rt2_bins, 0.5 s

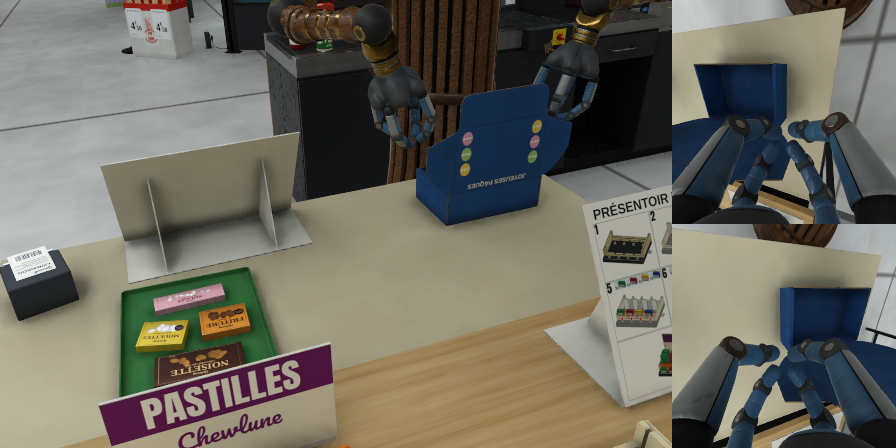R 732 -9 215, -18 29 -94, 25 94 24, 23, tips 0 -22 175, 21 0 174, 0 20 174, -20 0 174. L 528 317 211, 18 -27 -95, -95 20 -24, 21, tips 0 22 175, 17 0 173, 0 -19 173, -18 0 173. Base. Camera 2055 139 735, -85 -22 -49, -23 97 -5

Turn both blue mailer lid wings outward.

0 173 158 152 157 145 128 205 128 123 130 135 128 132 128 136 132 121 128 132 176 156 154 97 110 130 206 128 133 131 137 128 133 128 121 133 120 128 133 128 128 128
